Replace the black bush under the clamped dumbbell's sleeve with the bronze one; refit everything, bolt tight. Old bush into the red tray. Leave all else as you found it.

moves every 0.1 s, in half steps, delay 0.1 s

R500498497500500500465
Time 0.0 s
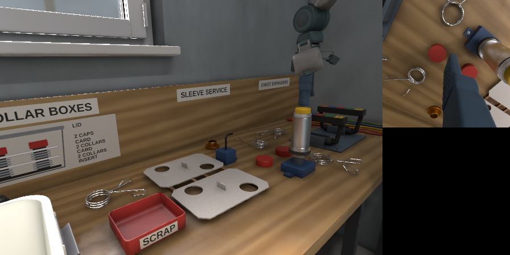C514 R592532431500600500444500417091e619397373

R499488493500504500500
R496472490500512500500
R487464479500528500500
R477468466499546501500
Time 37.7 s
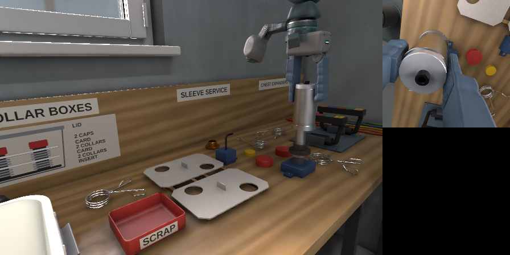C514 R565526387500600501440500580051e607388348

R489590463
R494594475
R499594487
R501588496
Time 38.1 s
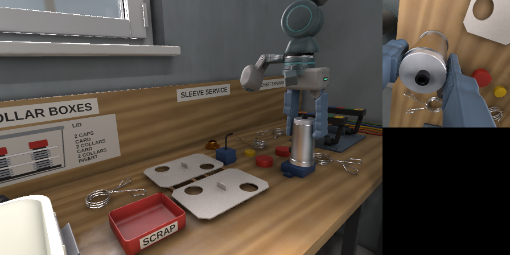C514 R562546380500600500440500580051e594398356

R504564499
R504538499
R504518499
R501512499
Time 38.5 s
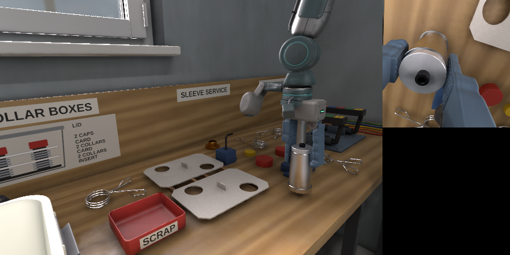C514 R562560380500600500440500580051e587406361

R501506499
R501506499500500500514
hold
R503498497
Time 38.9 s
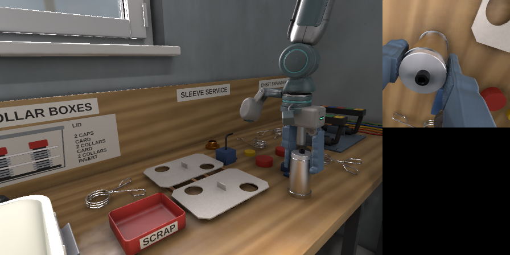C514 R562562380499600500440499580055e586408362

hold
hold
R500496500
R499492504
hold
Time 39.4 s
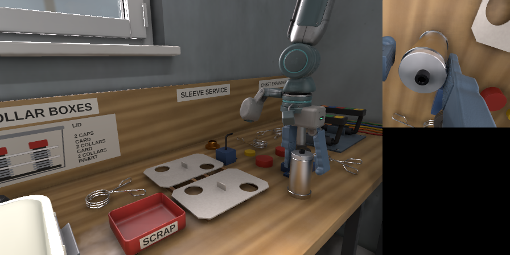C514 R562562381500600500440500580065e586408362

hold
hold
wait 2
R501464499
R500428500500500500485
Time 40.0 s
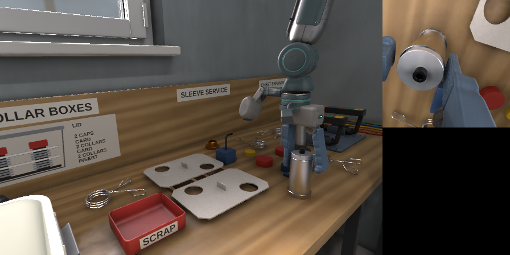C514 R562561381500600500440500580065e587406361

R506400508
R513398521
R526412548
R536430572
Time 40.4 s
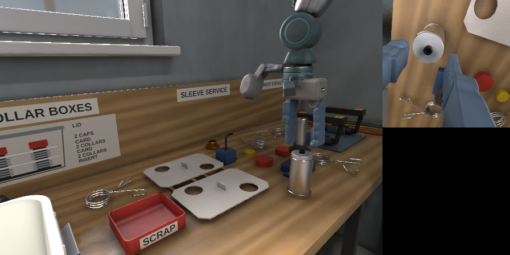C514 R563542384499600500440500580050e601394355

R544446589
R546454593
R544464586
R538476572
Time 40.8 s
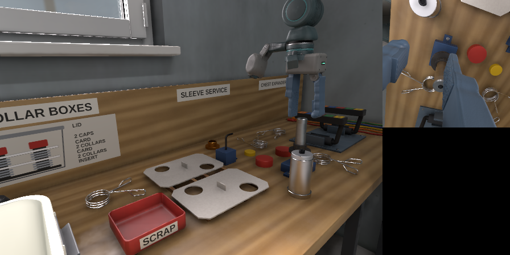C514 R572531402499600499440500580050e610391359

R524506547
R513540521
R504576504
R501598499
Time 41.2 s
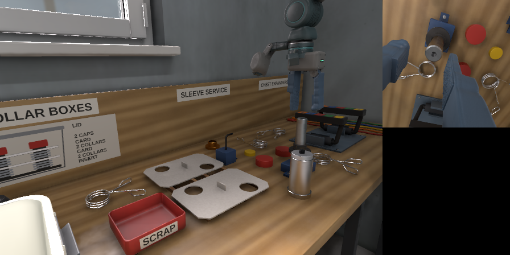C514 R576535411500600499440500580050e609396366

R500602497
R500590497
R501568496
R503548494
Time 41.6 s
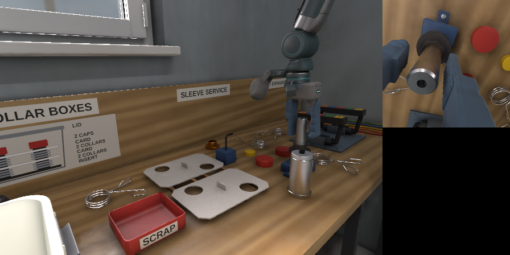C514 R576555411500600499440501580050e601408377

R504524493
R504506493
R504498496
hold
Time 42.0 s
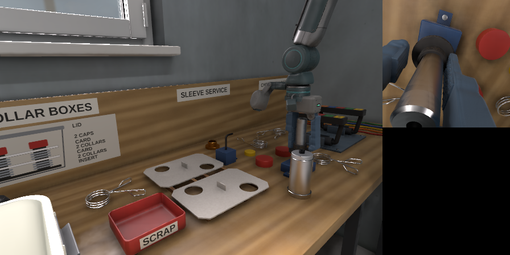C514 R577560410500600500440500580050e600410378

hold
R501496496500500500460
R501496496500500500460
R501496496500500500460
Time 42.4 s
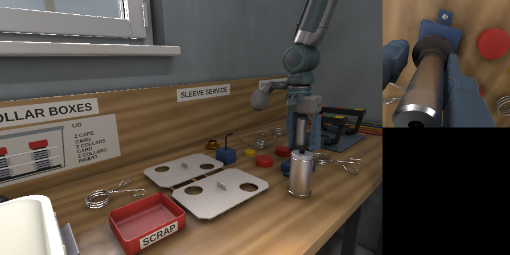C514 R577560410500600500440500580042e600410378

R501498496500500500464
hold
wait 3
R500488497
R500474497
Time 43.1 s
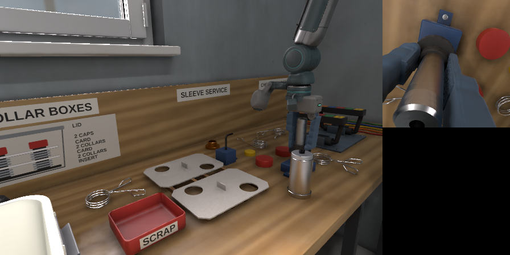C514 R577560410500600500440500580036e601409378

R500448497
R500426497
R500404497
R500394497
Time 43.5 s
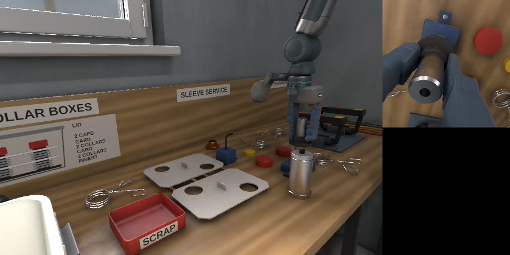C514 R577549410499600500440500580036e606400371

R500402497
R500420497
R496442496
R486460492
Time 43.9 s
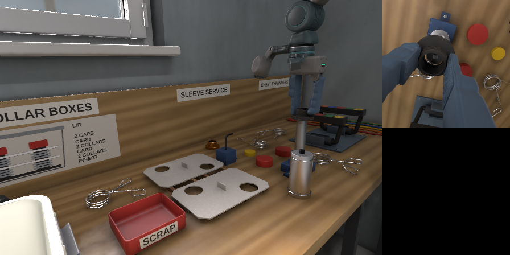C514 R577531410500600500440500580036e612392361

R459482476
R433496462
R414506451
R406508447
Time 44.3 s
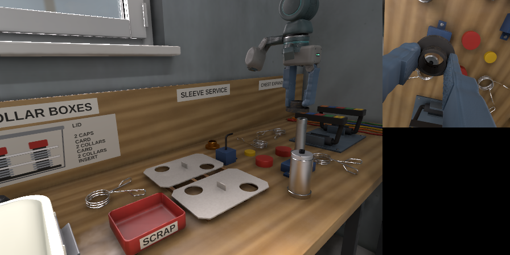C514 R564528404500600500440500580036e606392358

R406510444
R406508444
R405512445
R406514447
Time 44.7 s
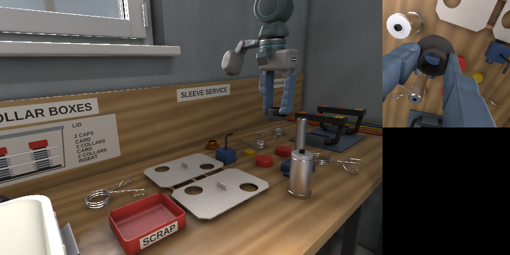C514 R547531394500600500440500580036e595397354

R406518447
R408518448
R408522448
R408524448
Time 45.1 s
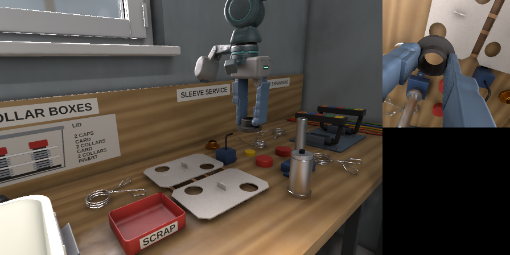C514 R527535384500600500440500580036e583404350

R409528449
R411530448
R412534449
R414536451
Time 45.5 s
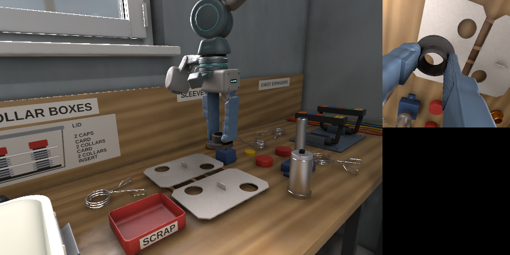C514 R508542373500600500440500580036e571414346

R415538452
R415540452
R415540452499498501500
R415540452
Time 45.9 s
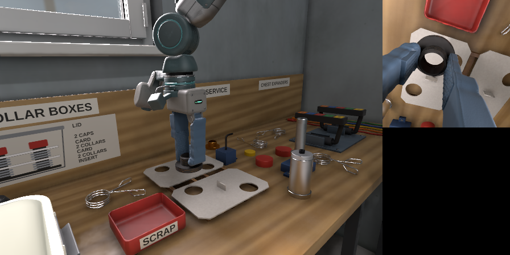C514 R489551364501600500440500580036e559429341

R416540454
R421538458
R443532469
R466526480
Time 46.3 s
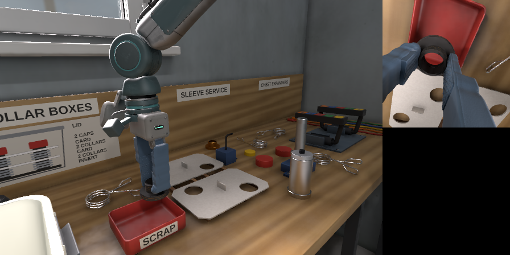C514 R472559354501600500439501579036e550446336

R487512493
hold
R503494503
hold
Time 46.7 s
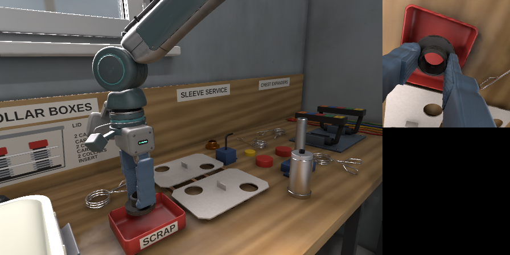C514 R469562353500600500439500579036e549449336

hold
hold
R504494501
R504494504
hold
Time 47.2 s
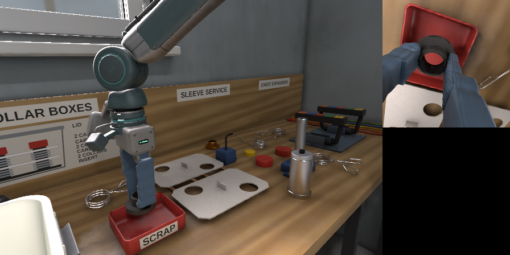C514 R469562353500600500439500579036e549449336

hold
hold
R503516508
R504536516
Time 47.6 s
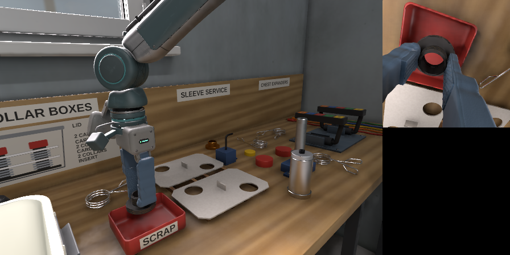C514 R469563354500600500439500579036e549450336

R506548514
R503542506
R504530501
R503516500
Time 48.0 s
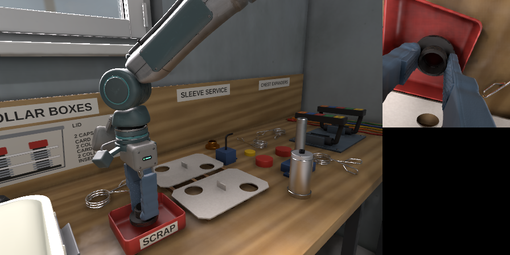C514 R469573356500600500439500580036e548457338

R503506500
R503504500500500500512
hold
hold
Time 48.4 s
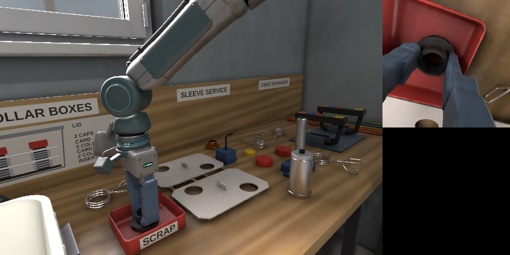C514 R469575356500600500439500579042e547459338

hold
hold
R503494503
R500490506
hold
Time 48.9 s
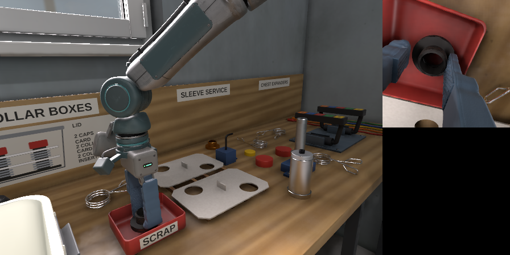C514 R469574356500600500439500580049e547459338

hold
hold
hold
R503466500
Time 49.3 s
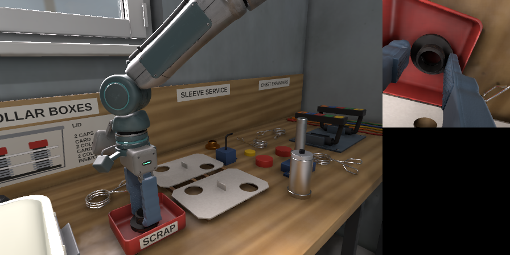C514 R469574356500600500439500580049e547459338

R503438503500500500504
R507432513501496501500
R516456530500488500500
R528476559501476499500
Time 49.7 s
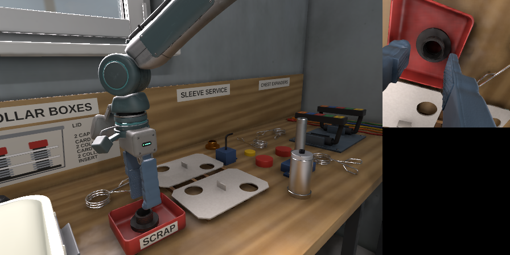C514 R470563359500600500436500577049e550450339

R537488588503464500500
R546494602503458500500
R547492606503456500500
R550494606503456500500
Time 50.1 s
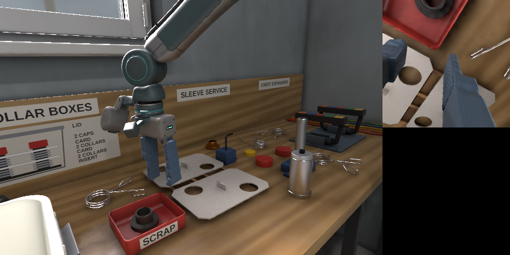C514 R478562378500600502417499556053e554446349

R547494606504456501500
R547494606506456500500
R547492606504456499500
R547492606504458499500
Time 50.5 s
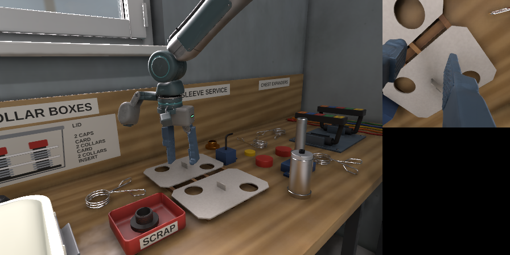C514 R488561400499600504404498527053e559445360

R547494606503458500500
R546494604504456501500
R546494604504456501500
R547492603504456499500
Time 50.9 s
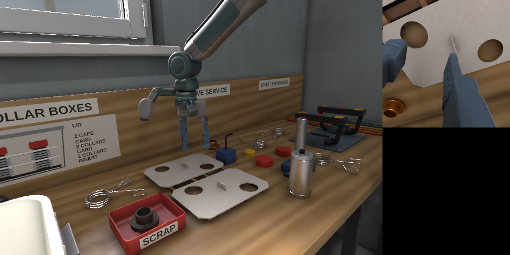C514 R498560425497600506400498492053e565446372

R547494603504456499500
R546494604506456500500
R546494604504456501500
R544492603503456500500
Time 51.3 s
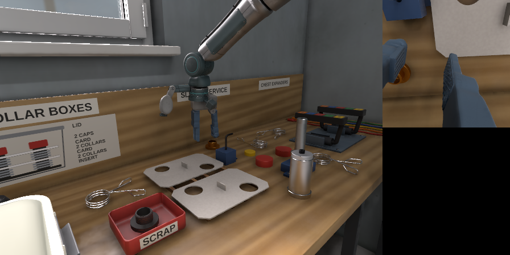C514 R507560444495600507406498465053e572451382

R546496599504458499500
R538496583506464500500
R530494564504472501500
R516494532503484500500
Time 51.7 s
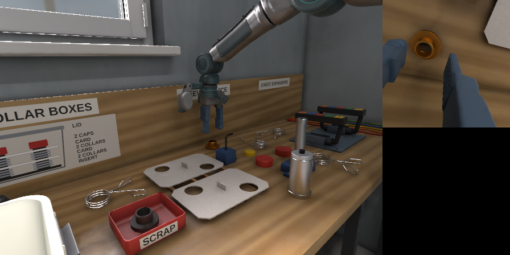C514 R515559462494599508419499441053e578460391

R506496508
hold
R501496496
hold
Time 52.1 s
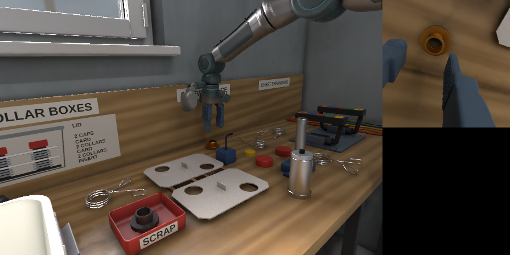C514 R515559464494599508420500439053e578461391

hold
R500496494
R501496493
hold
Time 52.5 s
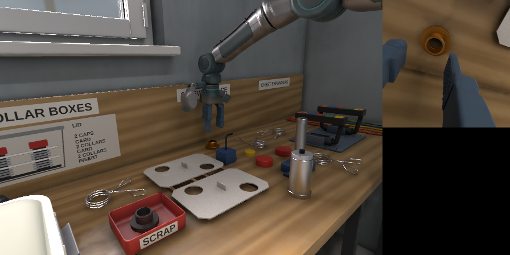C514 R515559464494599508420500440053e578460391

hold
hold
R501524499500500500497
R500548500
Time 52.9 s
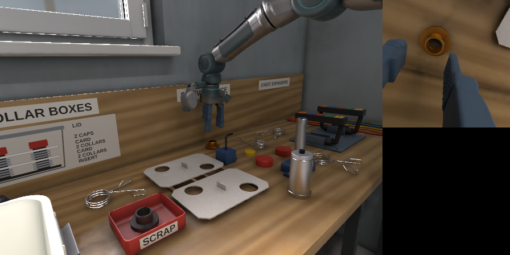C514 R515560464494599508420500440053e578462391

R500560500
R500548500
R503540497
R503534497
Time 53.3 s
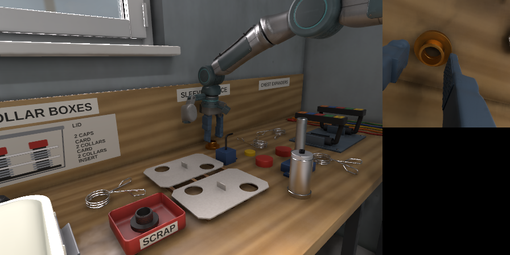C514 R515572464494599508420500440050e578472392

R504520499
R506506500
R506496500
hold
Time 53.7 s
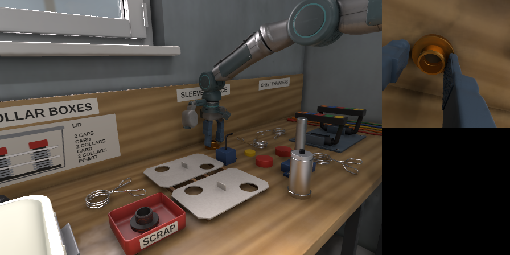C514 R516575465494599508420500440050e578475393

R503496494500500500460
R503496494500500500460
R501496496500500500460
R501496496500500500460
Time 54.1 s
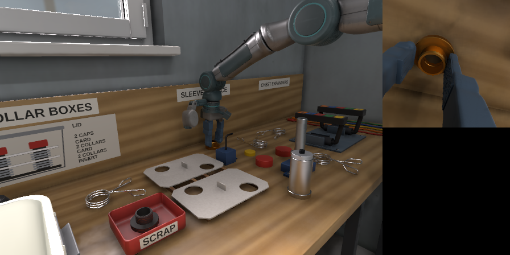C514 R516575465494599508420500440036e578475393

hold
hold
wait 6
R503464494
R503428494
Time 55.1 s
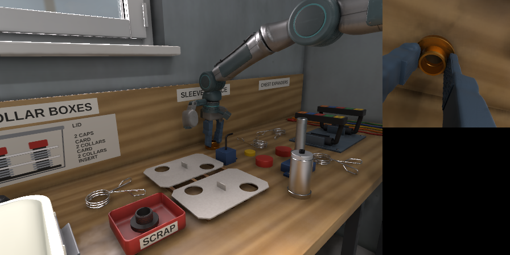C514 R516575465494600508420500440036e578473393

R507396490
R520394480500502500500
R535400467500518500500
R551412455499536499500
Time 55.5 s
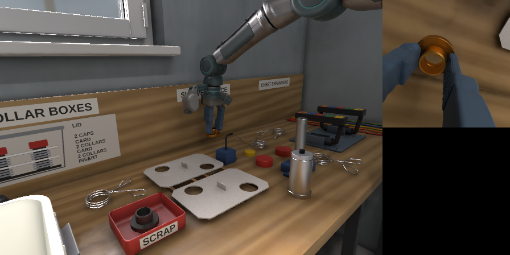C514 R518556462493599509419499441036e580449390

R562426443500546497500
R568434438500550497500
R573440432499550499500
R576444432499550499500
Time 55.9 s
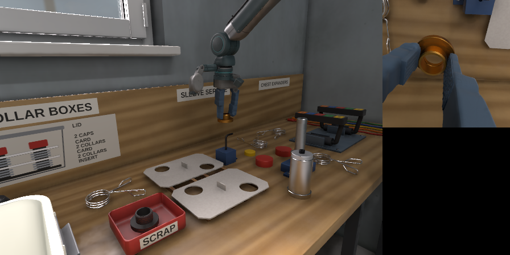C514 R531542451496599510404500471036e587424382

R578450430499552499500
R579456429499552499500
R580464428500550497500
R582468426500548497500
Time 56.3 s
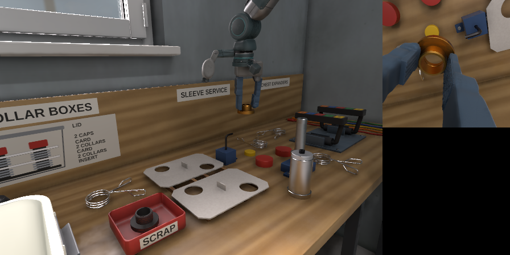C514 R546532437500599511400499507036e597407372

R582476423499546499500
R585482423499548499500
R585486423499548499500
R580488428500546497500
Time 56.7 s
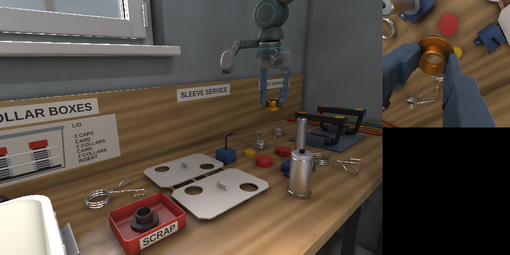C514 R563528421503599510408499540036e606395362

R568490438499538499500
R551492452497530497500
R530494473499516499500
hold
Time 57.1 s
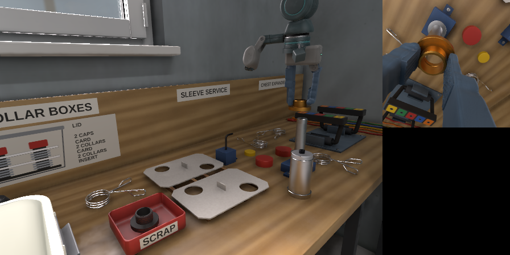C514 R576527409506599508421500562036e611390357

hold
R500498500499500499500
hold
hold
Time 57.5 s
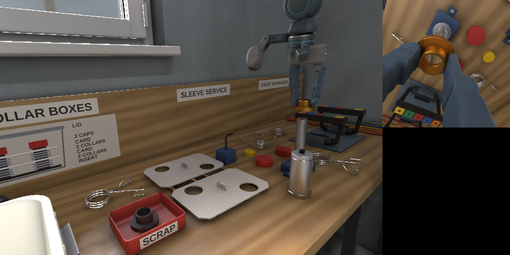C514 R576527409506599508422500562036e611390357

hold
hold
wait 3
R500516500
R500534503
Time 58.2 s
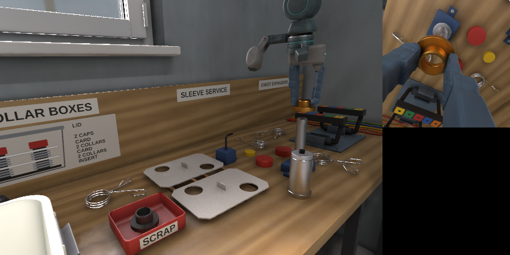C514 R576528409506600508422500562036e610391358

R500536503
R500524500
R501522496
R501532496
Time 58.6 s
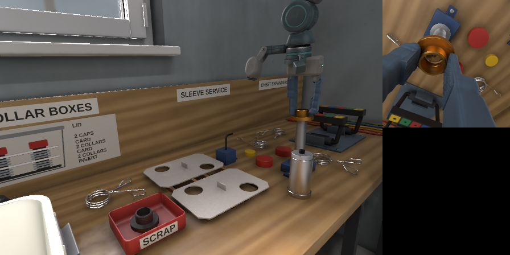C514 R576535410506600508422500562036e607394362

R500550497
R501562499501500499500
R501570499
R501568499
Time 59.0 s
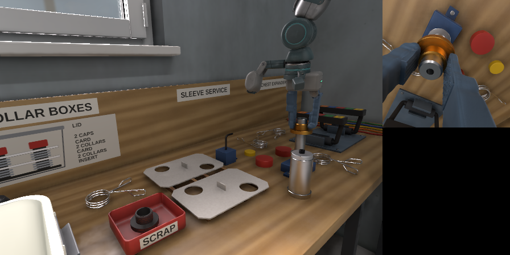C514 R576548410507599508422500562036e601401369

R503554497
R503538497
R501524499
R501516499
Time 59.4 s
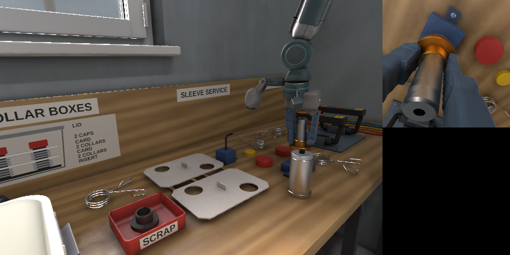C514 R576558410507599508422500562036e597408374

R501508499
R501506499500500500515
hold
hold
